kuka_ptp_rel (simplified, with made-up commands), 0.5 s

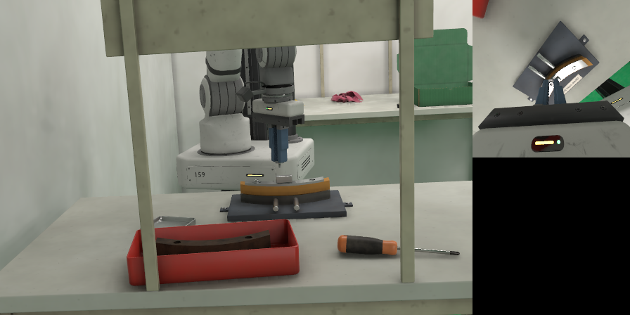R joints -33 20 115 -1 47 -115, 442 249 974, -2 -2 -100, -52 -85 3, 9. Torso joints 498. Camera 1737 568 1255, -93 -30 -21, -29 95 -6

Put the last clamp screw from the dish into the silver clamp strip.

PTP_REL {A1 -8.39, A2 0.93, A3 1.77, A4 -0.07, A5 -3.68, A6 -32.85}
GRIP(0.1)
